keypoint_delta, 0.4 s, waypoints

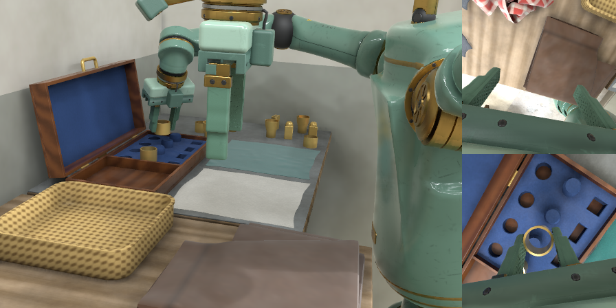R -149 325 1260, -17 94 30, 85 -1 52, 39. L 2 152 574, 0 100 0, 14 0 99, 110. Base. Camera 411, 2 29 96, 100 -5 0

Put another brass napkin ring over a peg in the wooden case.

R494509478504500501495500497 L500500500500500500500500500 B500500500
